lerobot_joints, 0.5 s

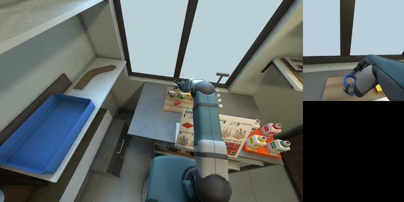R joints -4 68 70 -6 47, 817 94 83, 29 47 -83, 85 -52 1, 23, tips 16 19 124, 15 70 125, 7 44 66. Torso joints 671. Base. Camera 14 187 855, 60 11 -79, 19 -98 0
{"j1.pos": -4.5, "j2.pos": 68.2, "j3.pos": 69.6, "j4.pos": -6.5, "j5.pos": 47.4, "grip.pos": 24, "thumb_x.pos": 15.6, "thumb_y.pos": 19.3, "thumb_z.pos": 124.0, "index_x.pos": 14.8, "index_y.pos": 69.6, "index_z.pos": 125.3, "middle_x.pos": 6.6, "middle_y.pos": 44.2, "middle_z.pos": 65.8, "t1.pos": 670.6, "forward.pos": 0.0, "left.pos": 0.0, "turn_left.pos": 0.0}

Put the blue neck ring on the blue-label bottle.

{"j1.pos": 2.7, "j2.pos": 51.4, "j3.pos": 90.1, "j4.pos": -9.9, "j5.pos": 47.4, "grip.pos": 8, "thumb_x.pos": 15.6, "thumb_y.pos": 28.9, "thumb_z.pos": 122.5, "index_x.pos": 16.0, "index_y.pos": 59.7, "index_z.pos": 123.1, "middle_x.pos": 6.6, "middle_y.pos": 45.3, "middle_z.pos": 63.4, "t1.pos": 670.6, "forward.pos": 0.0, "left.pos": 0.0, "turn_left.pos": 0.0}
